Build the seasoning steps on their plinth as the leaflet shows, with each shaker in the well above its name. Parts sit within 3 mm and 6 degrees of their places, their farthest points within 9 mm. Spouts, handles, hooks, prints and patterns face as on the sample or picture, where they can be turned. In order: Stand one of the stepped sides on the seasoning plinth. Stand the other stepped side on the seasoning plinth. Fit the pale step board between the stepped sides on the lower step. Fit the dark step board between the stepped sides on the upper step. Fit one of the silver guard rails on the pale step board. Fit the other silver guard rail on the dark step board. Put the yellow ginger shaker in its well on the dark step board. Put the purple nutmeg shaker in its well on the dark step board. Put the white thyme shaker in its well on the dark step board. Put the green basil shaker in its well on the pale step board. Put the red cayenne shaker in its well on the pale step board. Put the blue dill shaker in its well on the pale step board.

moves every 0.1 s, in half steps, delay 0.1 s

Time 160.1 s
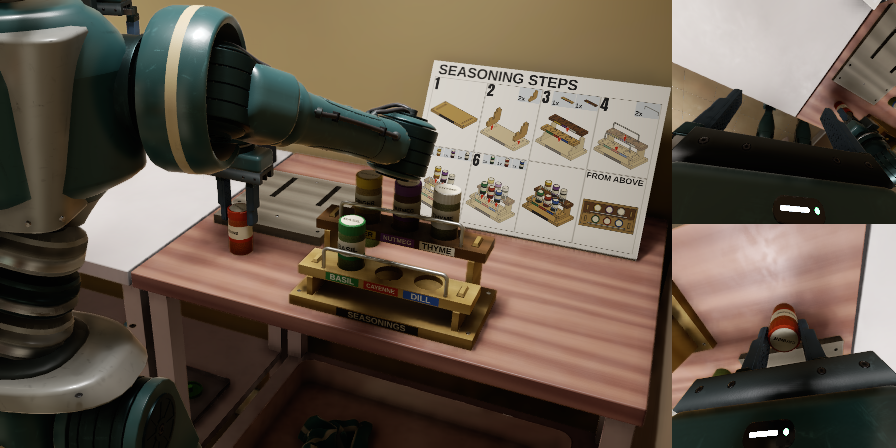C527 R461641533500600501409500541039e523591492 L400584569500600500599500484110e332538538

R512446488500492500500
R523430473500486500500
R536420459500480500500
R548418447500480500500
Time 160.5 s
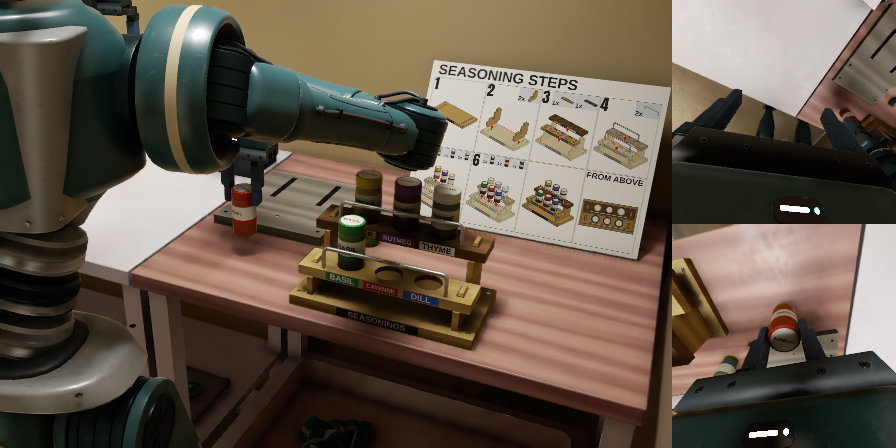C527 R464629530500600501406500535039e526587491 L400584569500600500599500484110e332538538

R558422438497480501500
R563428436497480501500
R569434437500480500500
R574438436500482500500
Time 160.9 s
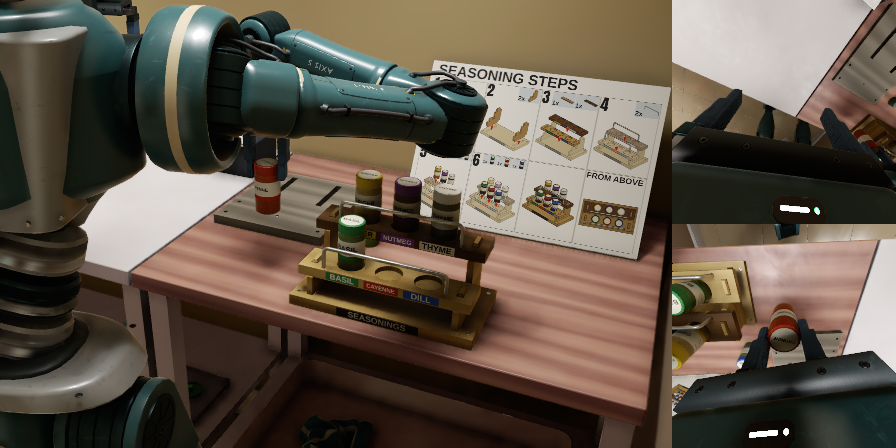C527 R476614517500600501402499520039e536577479 L400584569500600500599500484110e332538538

R579444434498484499500
R584450434498486499500
R591460437500486500500
R596472440500488500500
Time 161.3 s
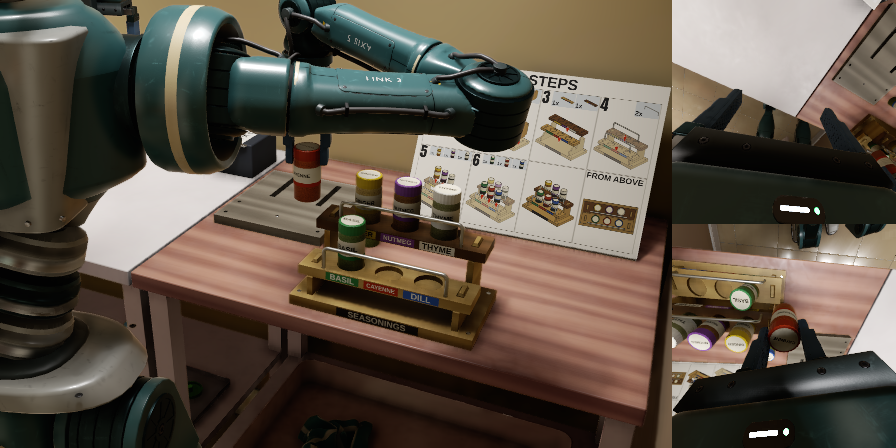C527 R492602503500600501400500509039e544565455 L400584569500600500599500484110e332538538

R599490443500488500500
R600506448500488500500e462444368
R590530454499488497500e462462402
R574550465499488497500e471478432
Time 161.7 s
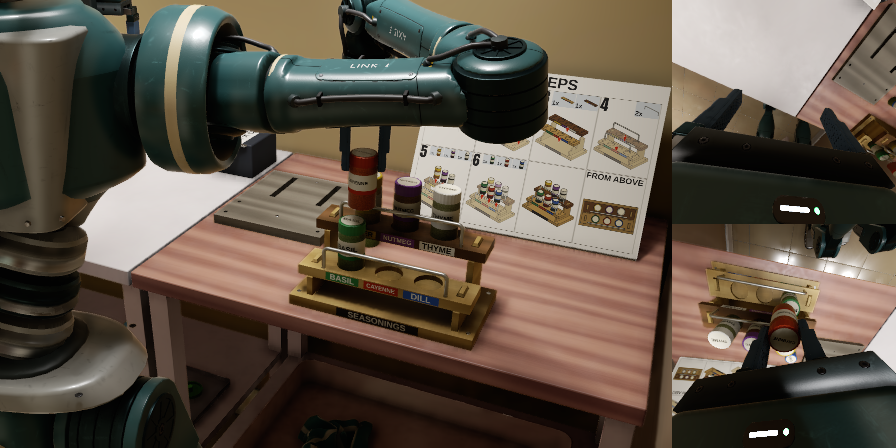C527 R512601492499600501400499501039e539551424 L400584569500600500599500484110e332538538

R549562478499488497500e482484466
R526558490501488498500
R508538497
R500516500
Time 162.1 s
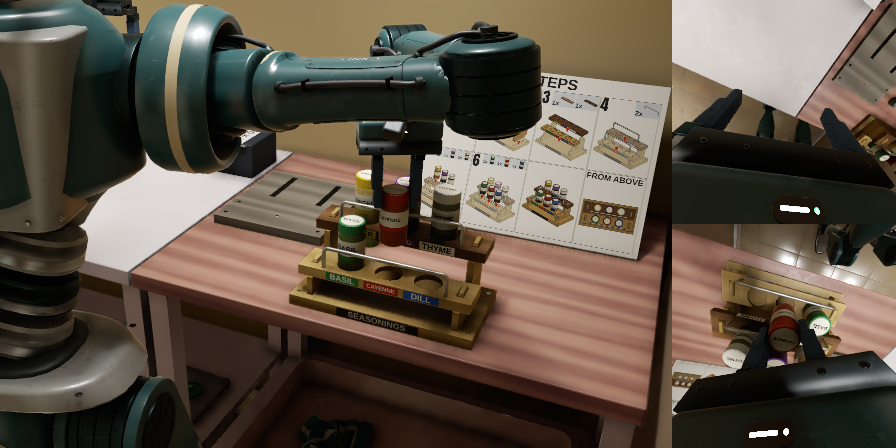C527 R521613488500600501400500492039e535547415 L400584569500600500599500484110e332538538

R500506500
R500504500
hold
hold
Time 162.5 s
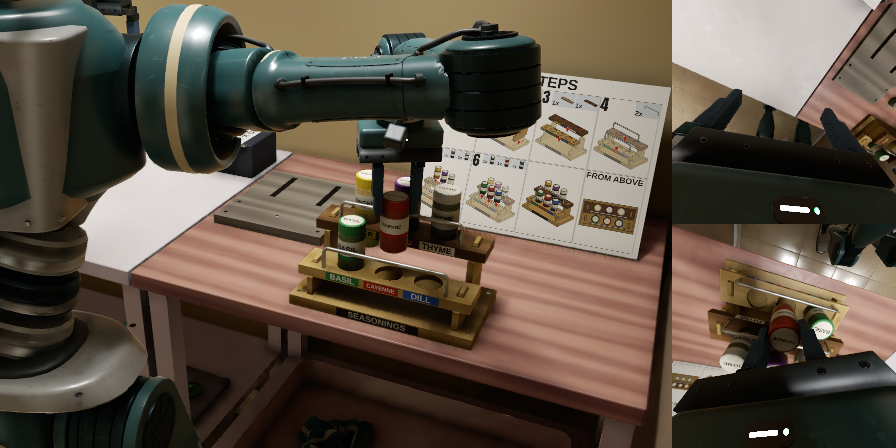C527 R521615488500600501400500492039e535547415 L400584569500600500599500484110e332538538

hold
R497512501499498502500
R495524502497496501500
R495538502
R497544501500498500500
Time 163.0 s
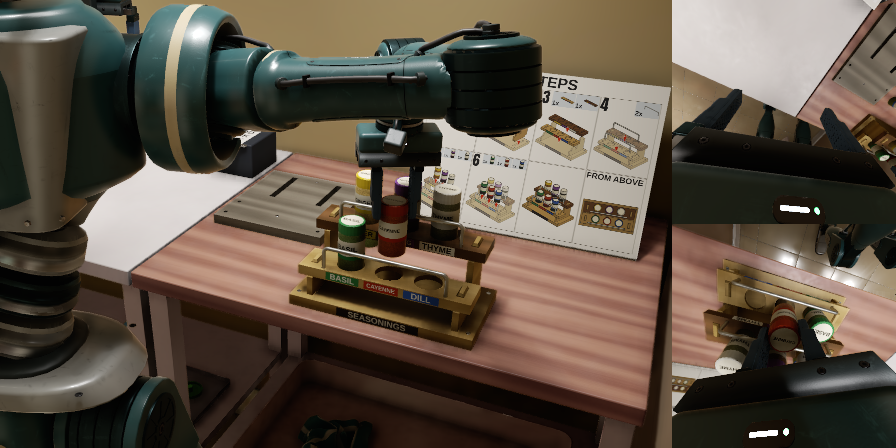C527 R520617488499600500400499491039e536547416 L400584569500600500599500484110e332538538

R498540499
R501530498
R500524500
R500518500
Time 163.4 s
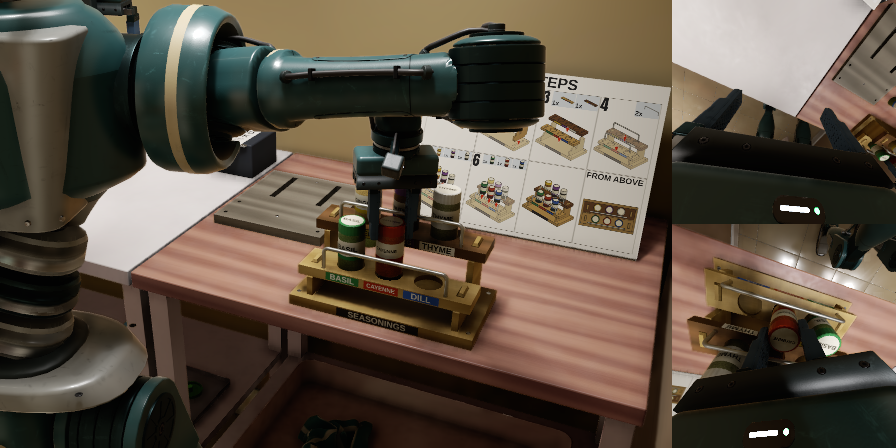C527 R520625488499600500401499490039e537548419 L400584569500600500599500484110e332538538

R500510500
hold
hold
hold
R500502500498500499510
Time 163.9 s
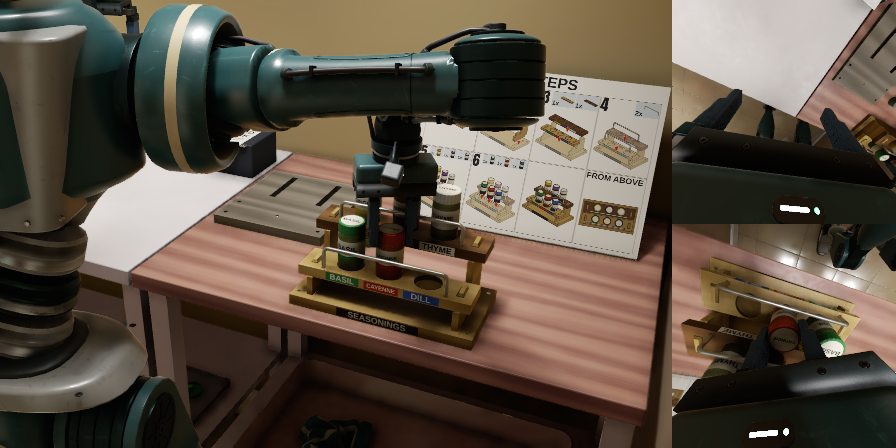C527 R520627488499600500401499490039e537548419 L400584569500600500599500484110e332538538

R500498500
R500484500500500500500
R499466502
R499444502
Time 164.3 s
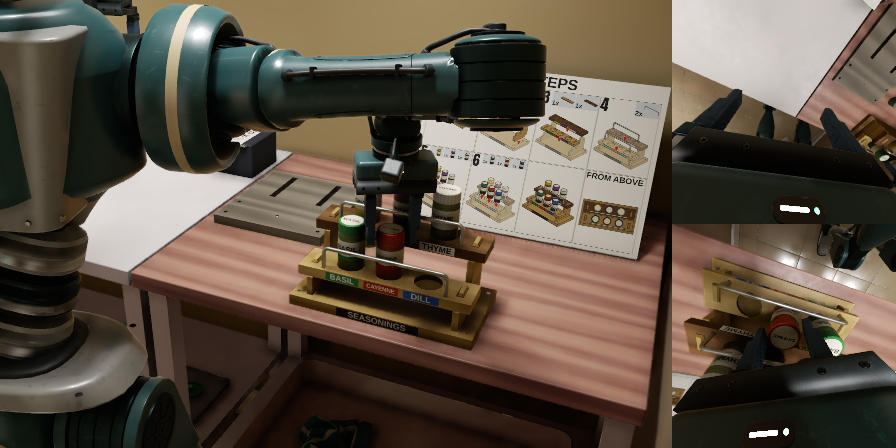C527 R520625488499600500400499490049e537548419 L400584569500600500599500484110e332538538

R499426506500496500509
R498414523500490500500e506516507
R497416542499484502500
R497430566499474502500
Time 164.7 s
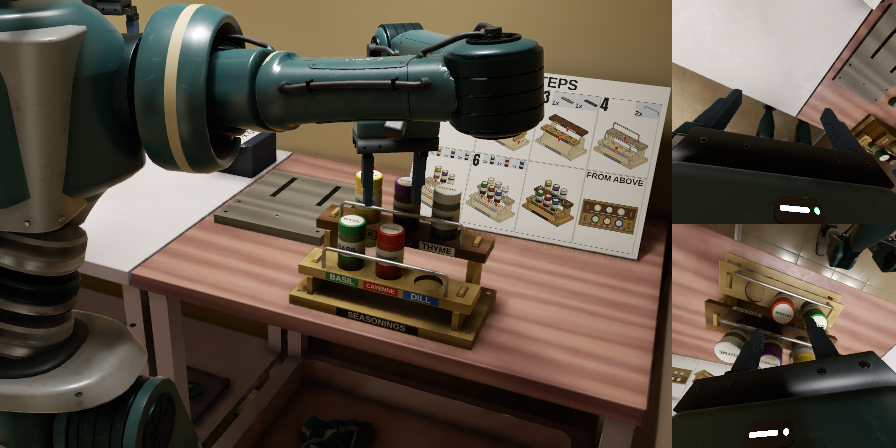C527 R520610491500600500401500485058e536548418 L400584569500600500599500484110e332538538

R495452585500466500500
R492480602500458500500
R491502605500452500500
R489526604500448500500
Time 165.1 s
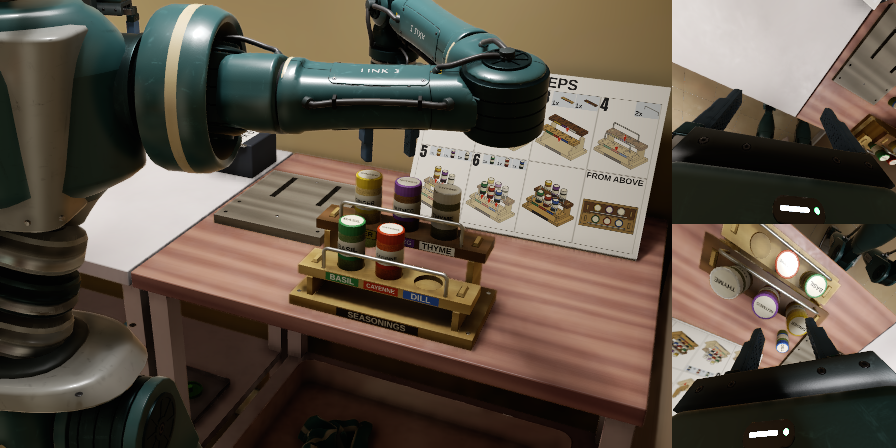C527 R519602509499600500408499460058e543557436 L400584569500600500599500484110e332538538

R490542598501446498500
R490558592501446498500
R490570583501446498500
R489580574501446498500
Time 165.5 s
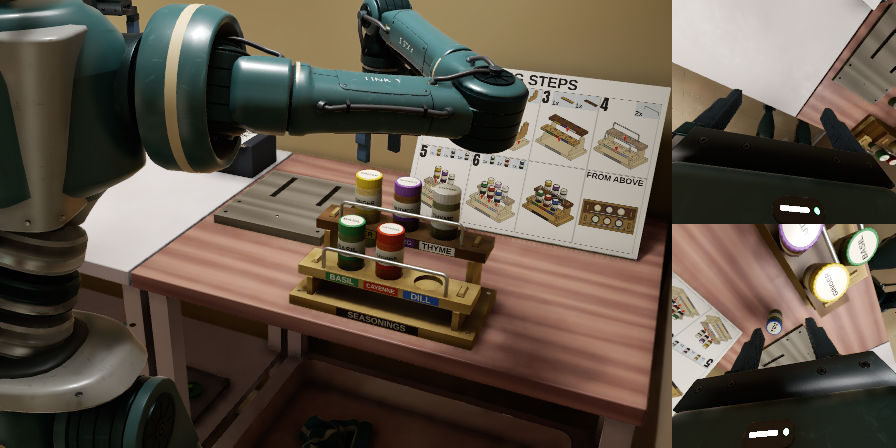C527 R517611529499600499430499429058e543567458 L400584569500600500599500484110e332538538

R490582563501450498500
R493572545501460498500
R496556529503472499500
R498532514503484499500
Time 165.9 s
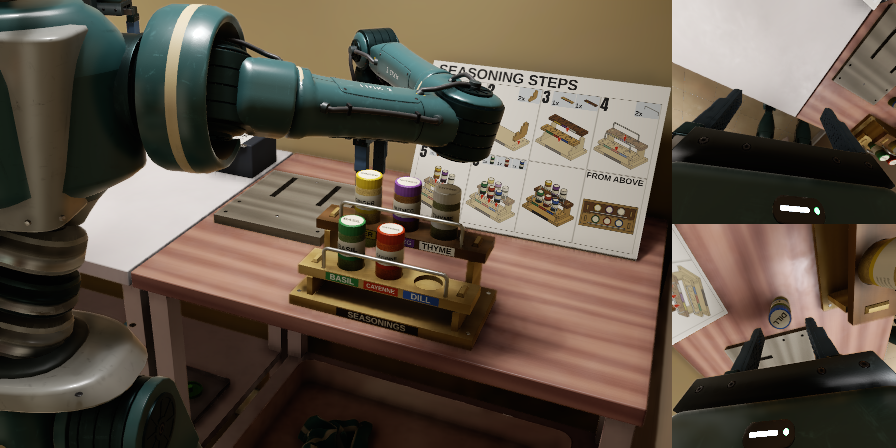C527 R515626541500600499457499410058e539575471 L400584569500600500599500484110e332538538

R500514504
hold
hold
R500500500
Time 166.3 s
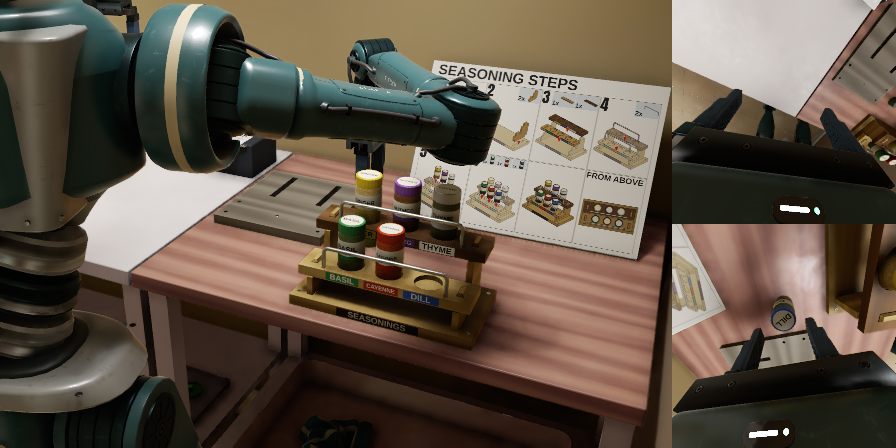C527 R515629542500600500461500408058e539577472 L400584569500600500599500484110e332538538

hold
R500502500
R502514501499502502500
R503526499
R503538499502502501500e501500498
R503544499e501506494
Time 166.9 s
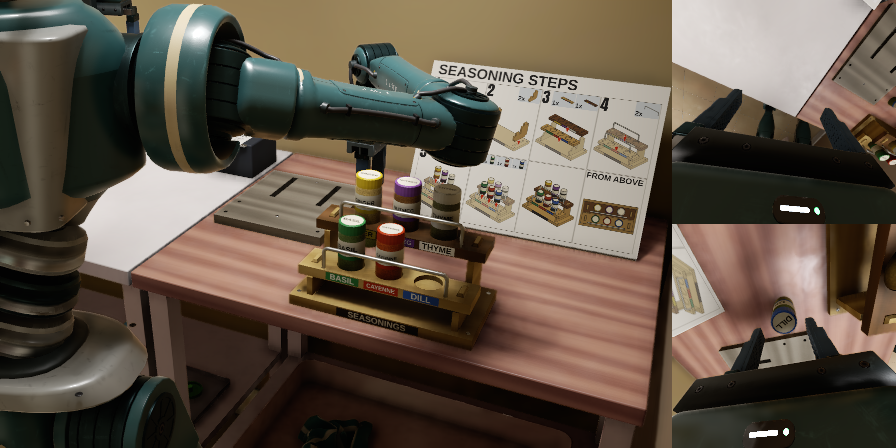C527 R515632542500600500460500408058e539577472 L400584569500600500599500484110e332538538

R503542499500502500500e498510499
R498538499
R500522500
R501510498
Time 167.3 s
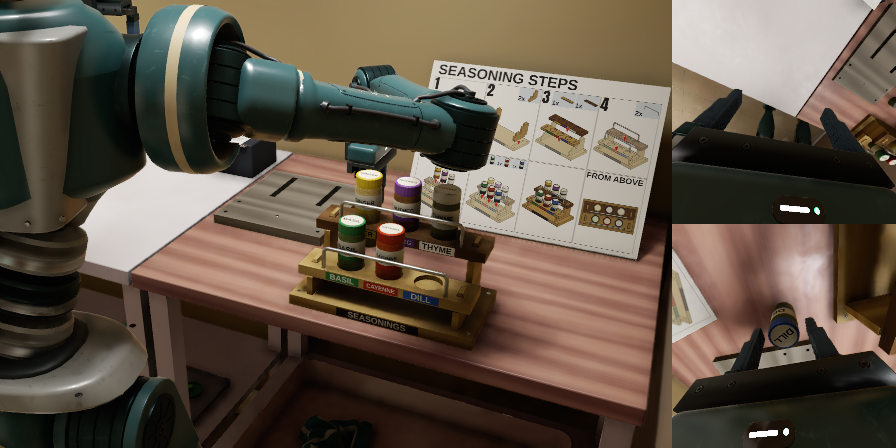C527 R515640542499600500459500409058e538579471 L400584569500600500599500484110e332538538

hold
hold
R500500500500500500476
hold
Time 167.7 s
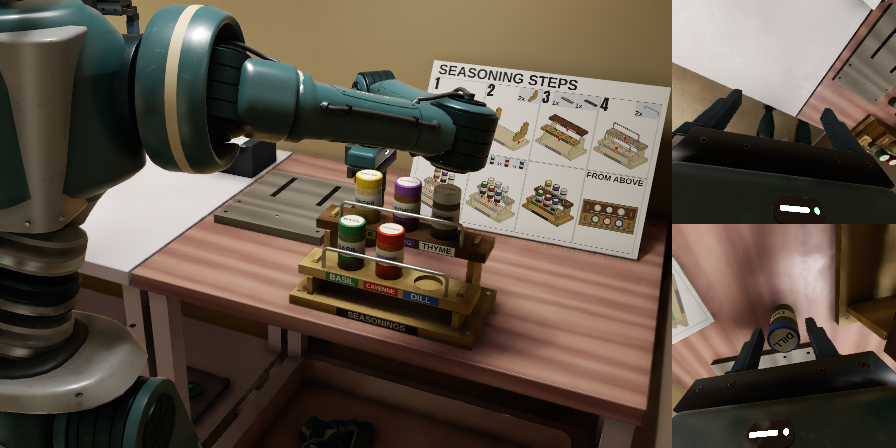C527 R516642542500600500459500409058e538579471 L400584569500600500599500484110e332538538

hold
hold
hold
hold
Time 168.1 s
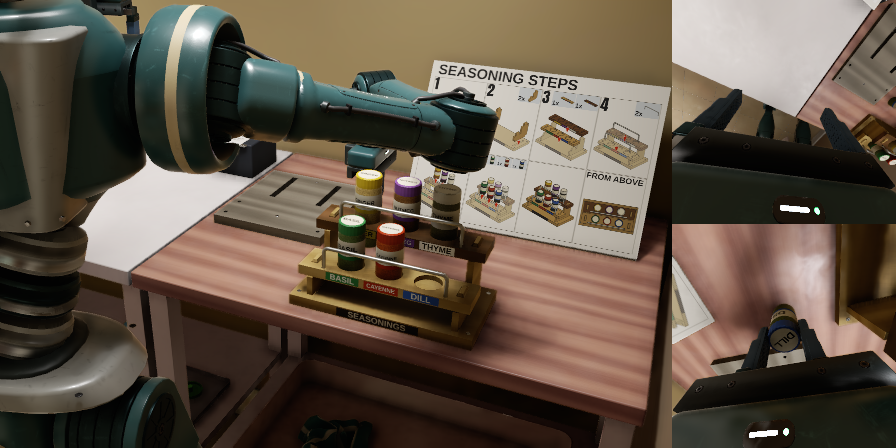C527 R516642542500600500459500409039e538579471 L400584569500600500599500484110e332538538

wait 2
R500484500
R500464500500502500500
R500434500500516500500
R500410496500532500500
R501394487500544500500
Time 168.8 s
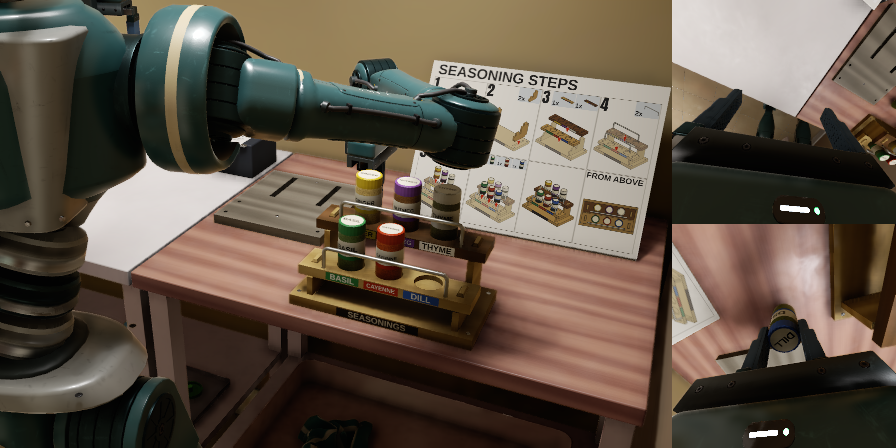C527 R516635542500600500455500411039e539577471 L400584569500600500599500484110e332538538

R503390477499550502500
R504390467499554502500
R504394456499556502500
R508404442500558500500
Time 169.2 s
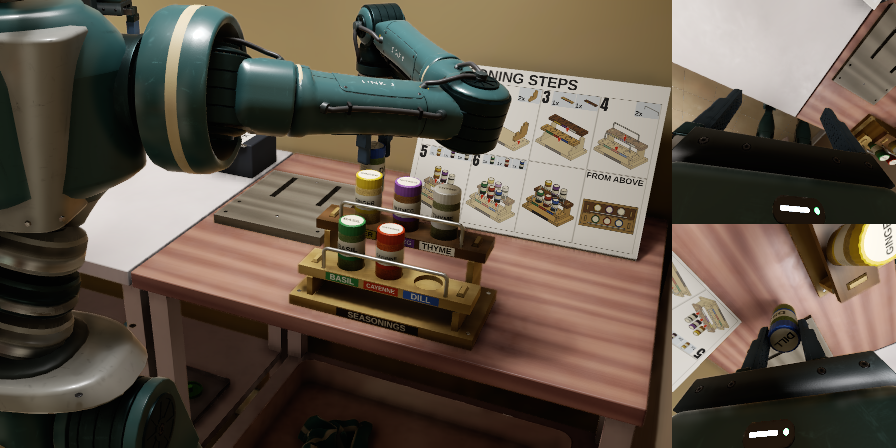C527 R516612538499600500427500431039e541571468 L400584569500600500599500484110e332538538

R512414429498562499500
R513428416497562501500
R515442406499562502500
R521460398499562502500
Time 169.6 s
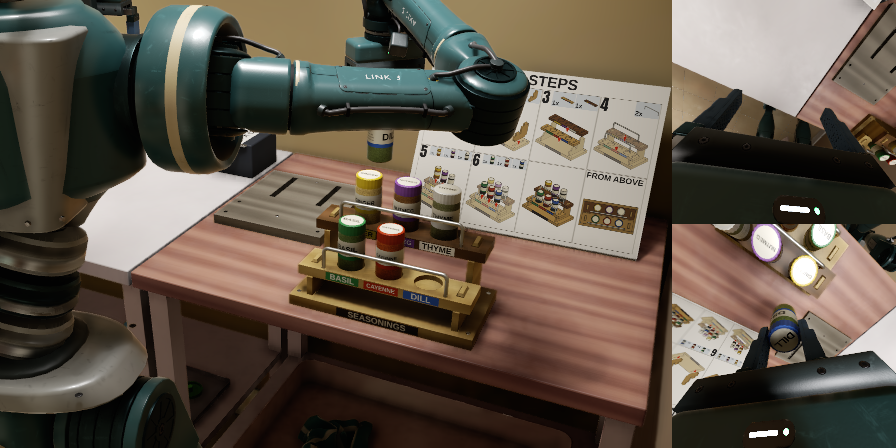C527 R518594523500600500405500468039e544564457 L400584569500600500599500484110e332538538

R525476393499564502500
R530496391497564501500
R538512394498564499500e465456362
R544536406498564499500e455466373
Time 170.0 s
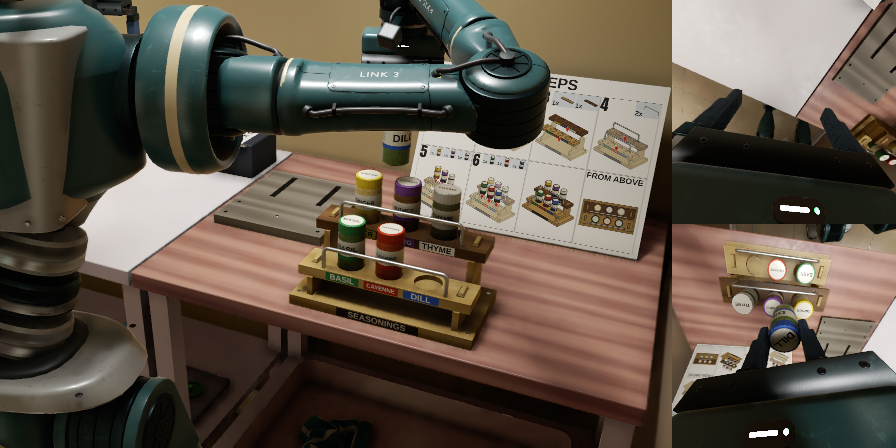C527 R523588501499600500401499514039e542555432 L400584569500600500599500484110e332538538

R545560422500566500500
R543582442500568500500
R536592463500566500500
R521584481498554499500
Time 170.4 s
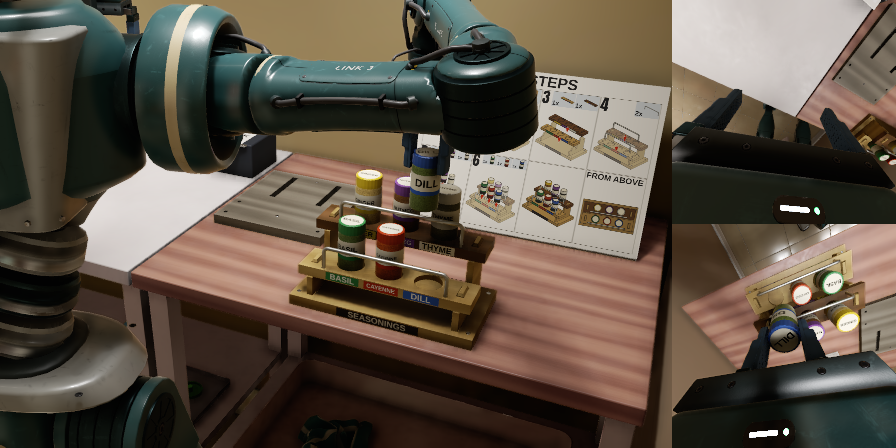C527 R531600485499600500419499558039e532548410 L400584569500600500599500484110e332538538

R512566492498542499500
R503538497500524500500
R500516500500510500500
R500506500
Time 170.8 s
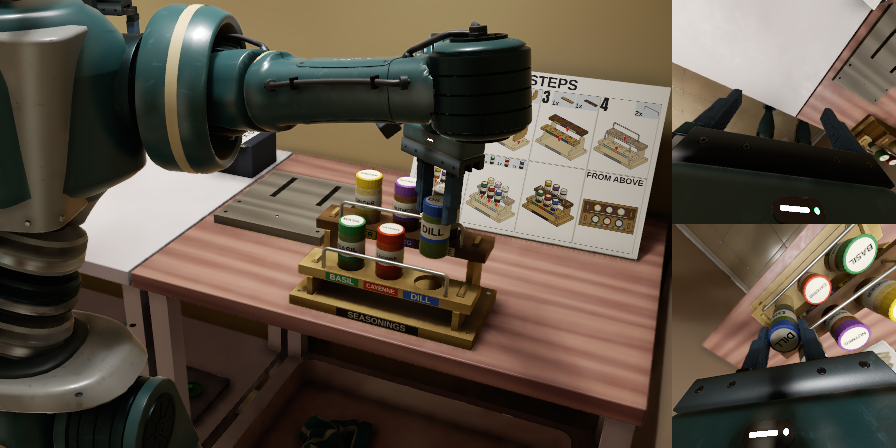C527 R534614482499600500441499580039e531546409 L400584569500600500599500484110e332538538

R499504502500500500500
R500502500
hold
hold
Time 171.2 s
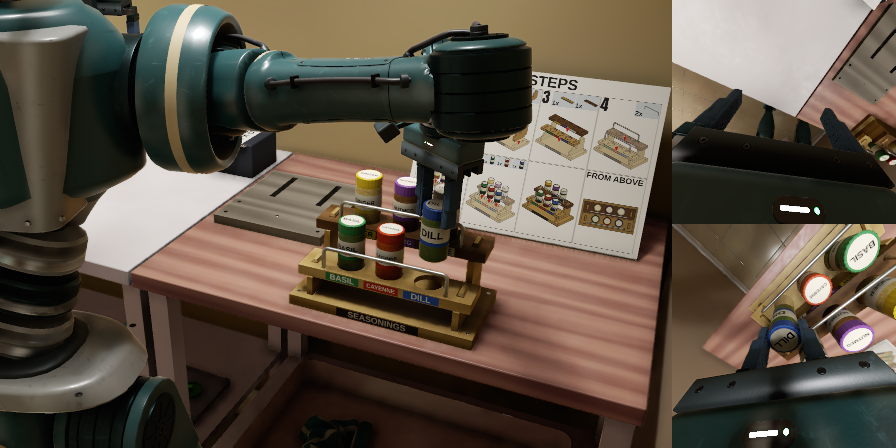C527 R534615482499600500442500581039e531546409 L400584569500600500599500484110e332538538

hold
R497510501e503508503
R496524500499502502500
R496538500
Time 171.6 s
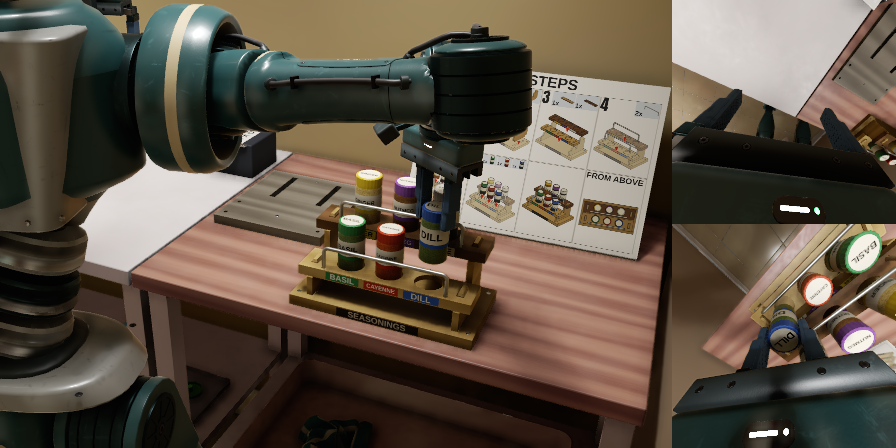C527 R534616482499600500442499581039e532547409 L400584569500600500599500484110e332538538

R498542499
R499538502
R500530500
R500524500
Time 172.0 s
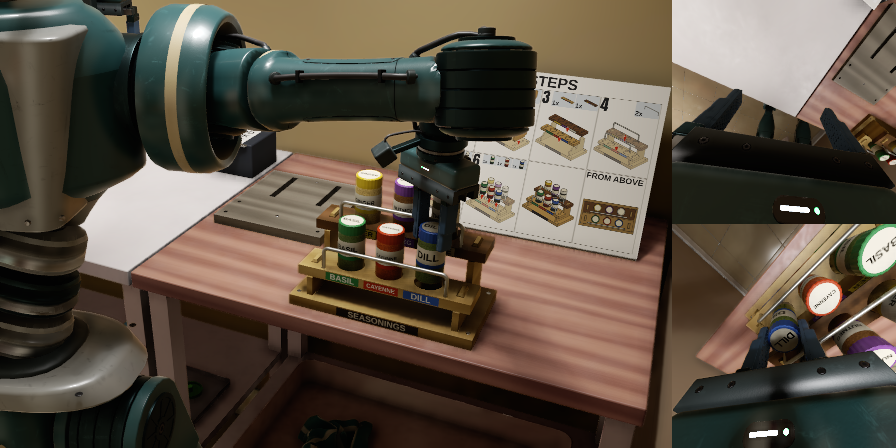C527 R534624482498600500442499582039e533547411 L400584569500600500599500484110e332538538

R500518500
hold
hold
R500502500
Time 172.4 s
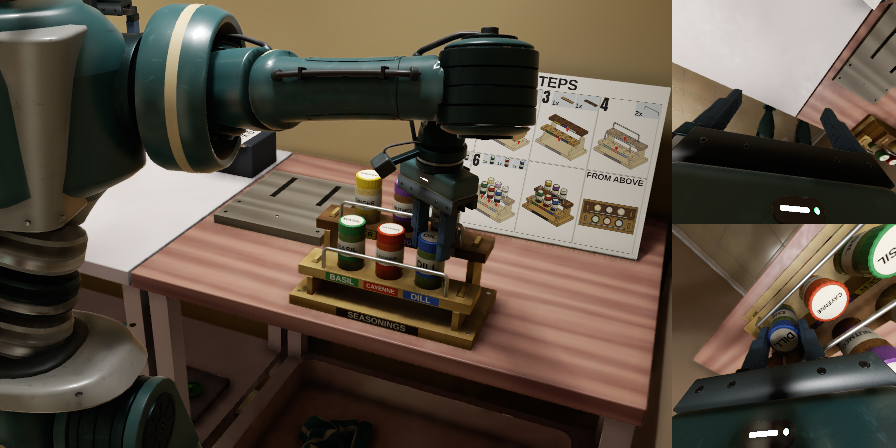C527 R534627482498600500442499582039e534547412 L400584569500600500599500484110e332538538

hold
R500502500500500500510
hold
R500500500
hold
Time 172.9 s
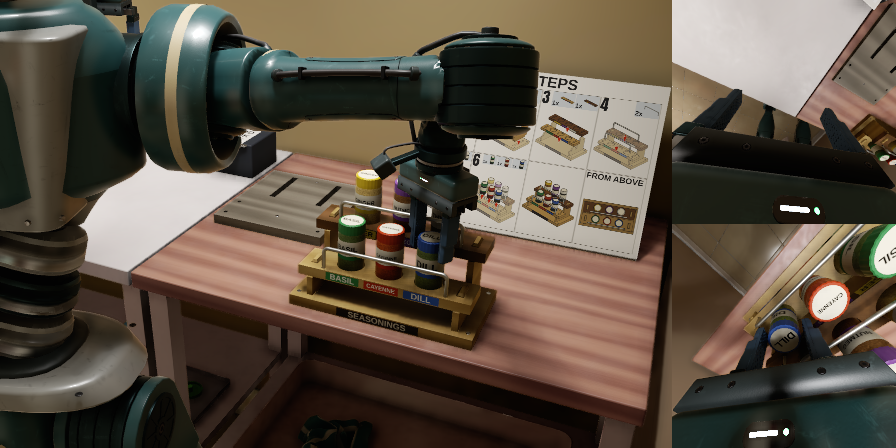C527 R534628482498600500442499582049e534547412 L400584569500600500599500484110e332538538

R500496500
R500484500
R500468500500502500500
R500450496500516500500
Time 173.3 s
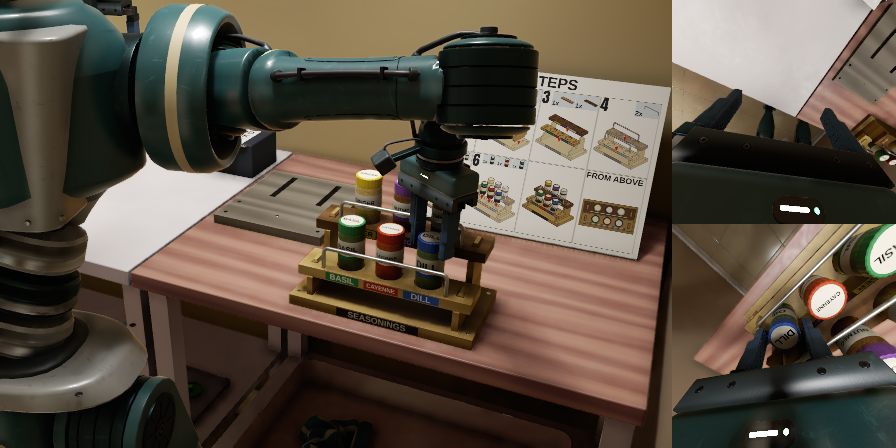C527 R534625482498600500442499582049e533547412 L400584569500600500599500484110e332538538

R499436487499532497500e482496470
R495424463499548497500e465490450
R492422440501560498500e447482433
R481434428500568500500e436478428
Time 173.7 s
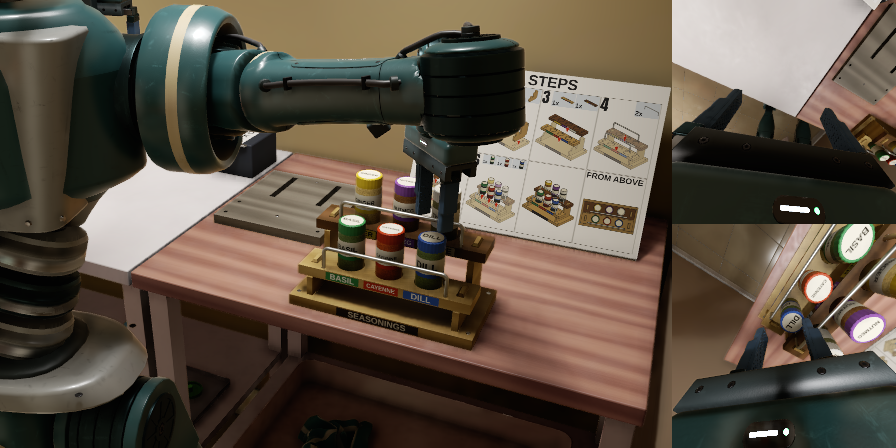C527 R533612477500600500466500594049e529546405 L400585569500600500599500484110e332538538

R472454431500570500500e433482433
R467480442500570500500
R467498457500566500500
R475512473499556502500
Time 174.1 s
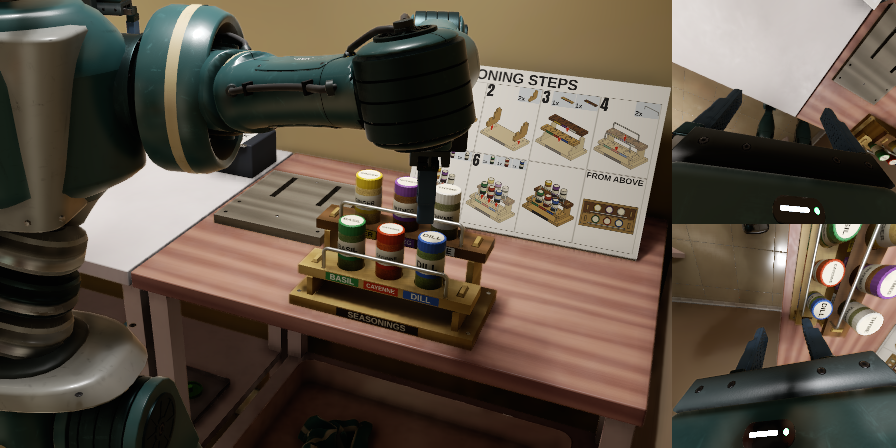C527 R527604464501600500515500599049e515542391 L400584569500600500599500484110e332538538

R484516486499542502500
R493512495500524500500
R499506497500510500500
hold
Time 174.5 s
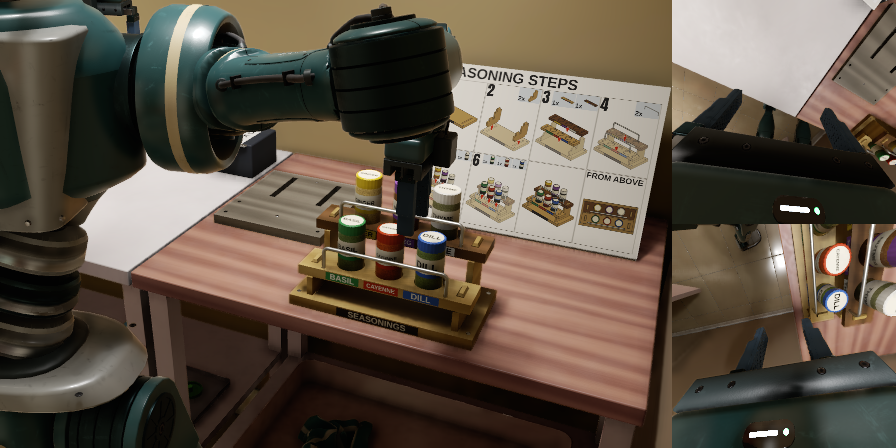C527 R524606461501600500540500592049e510539389 L400584569500600500599500484110e332538538

hold
hold
hold
hold
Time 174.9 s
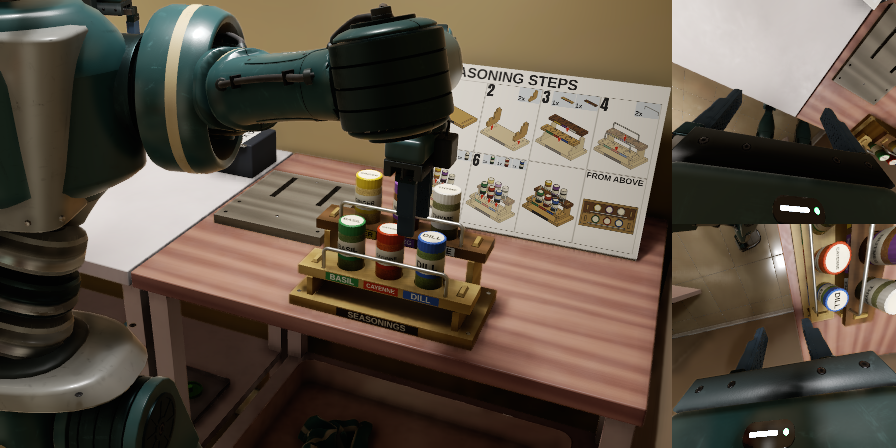C527 R524606461500600500541500591049e510539389 L400584569500600500599500484110e332538538

hold
hold
hold
hold
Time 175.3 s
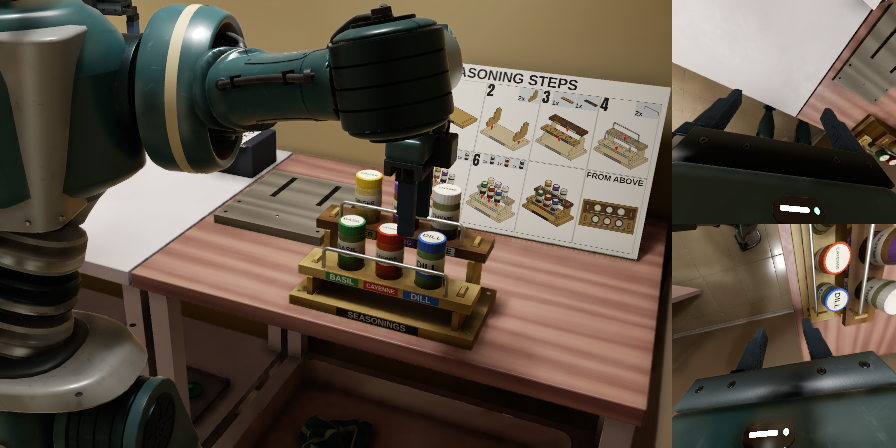C527 R524606461500600500541500591049e510539389 L400584569500600500599500484110e332538538

done
